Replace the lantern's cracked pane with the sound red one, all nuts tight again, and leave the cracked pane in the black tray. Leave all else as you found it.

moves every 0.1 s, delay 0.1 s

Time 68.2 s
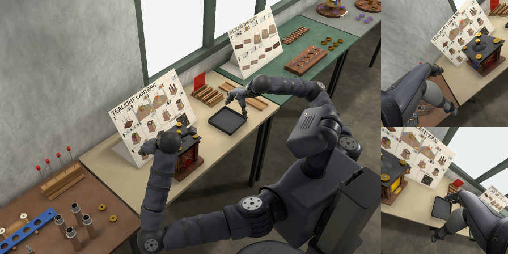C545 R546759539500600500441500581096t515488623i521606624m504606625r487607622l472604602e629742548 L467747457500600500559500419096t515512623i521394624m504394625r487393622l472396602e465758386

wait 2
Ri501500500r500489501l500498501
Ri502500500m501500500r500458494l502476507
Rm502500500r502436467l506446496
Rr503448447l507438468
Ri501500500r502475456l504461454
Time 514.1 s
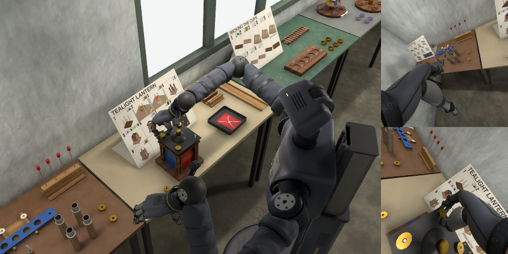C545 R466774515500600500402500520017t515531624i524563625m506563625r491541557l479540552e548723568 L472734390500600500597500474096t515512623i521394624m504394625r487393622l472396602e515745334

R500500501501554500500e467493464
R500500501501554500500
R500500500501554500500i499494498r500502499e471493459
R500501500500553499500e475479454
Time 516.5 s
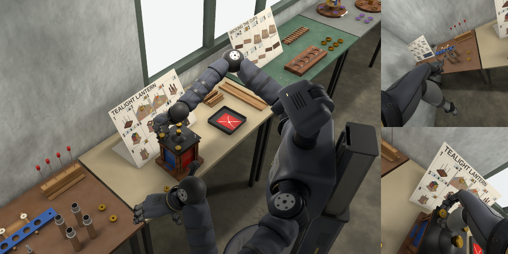C545 R465774515501600501425500566026t515526624i524567625m506567625r490541558l478541553e539704551 L472734390500600500597500474096t515512623i521394624m504394625r487393622l472396602e515745334

R501500501499449500500m500501500r500499505l500499503e529510533
R500500501499451500500r500500504l500500502
R499499500499456501500r500500502l500500502
R499500501499461501500r500500502
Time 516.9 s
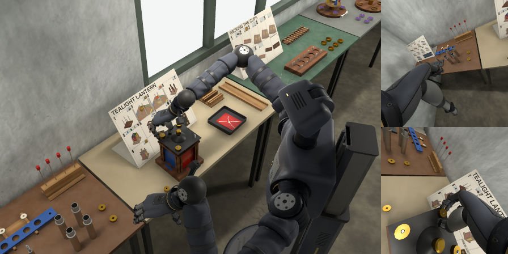C545 R466774516501600501400501498027t515526624i524567625m506568625r490541564l478539557e550708565 L472734391500600500597500474096t515512623i521394624m504394625r487393622l472396602e515745334

R499500501499463500500l501500502
R499500501499463500500
R499500501499463500500r500500501l500500501e494537505
R499500501500461500500l500500501e488545500
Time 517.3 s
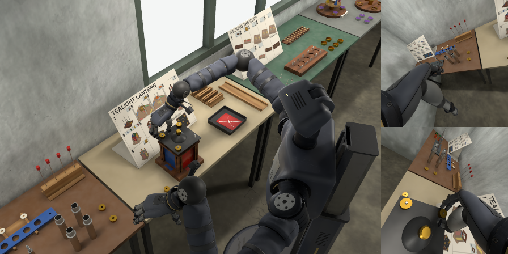C545 R466774515500600501417500445027t515526624i524567625m506568625r490541565l479539559e553717570 L472734391500600500597500474096t515512623i521394624m504394625r487393622l472396602e515745334

R500501501500456500500e481545491
R500501500500453500500
R500501500500458500500
R500499499500468500500
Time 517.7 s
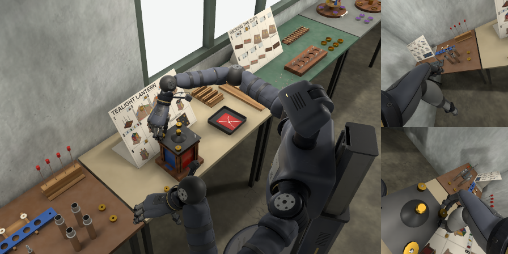C545 R465774516500600500466500406027t515526624i524567625m506568625r490541566l479539560e546734567 L472734391500600500597500474096t515512623i521394624m504394625r487393622l472396602e514746334

R500499499500483500500
R500499500
R500500501501499500500
hold
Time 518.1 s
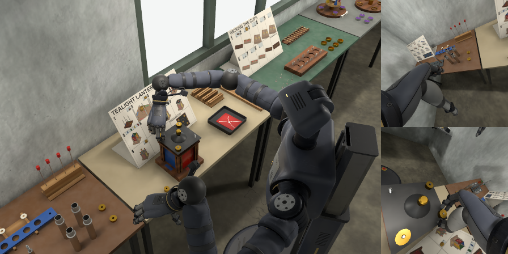C545 R465774516500600500488500401027t515526624i524567625m506568625r490541566l479539560e540735561 L472734391500600500597500474096t515512623i521394624m504394625r487393622l472396602e514746334

R500500500
Rt500504500i500495500m500497500
R500500500500501500500t500505500m500496500
Ri500494500
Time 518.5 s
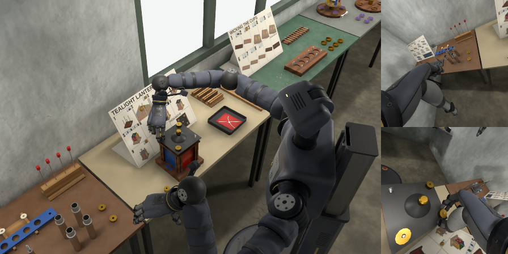C545 R465774516500600500488500401026t515526624i524567626m506567625r490541566l479539560e540735561 L472734391500600500597500474096t515512623i521394624m504394625r487393622l472396602e514746334

R500500501500502500500t500504500i500494500m500496500
R500500501500503500500t499500500i500499500m500501500
R500500501500504500500t500504499i499497499m500498500r500500499l500500499
R500501501500506500500t500509497i499495498m500497498r500500497l501500498
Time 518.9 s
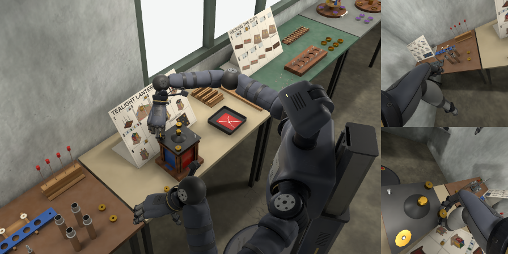C545 R465774516500600500484500401020t515529625i524563626m506565625r490541566l479539560e540735562 L472734390500600500597500474096t515512623i521394624m504394625r487393622l472396602e514746334

R500500500500514500500t501512497i499493498m500494498l501500497
R500500500500523500500t501511497i499493498r500500497
R500500501500534500500r500500497l501500497e522492519
R500500501500542500500r500500497
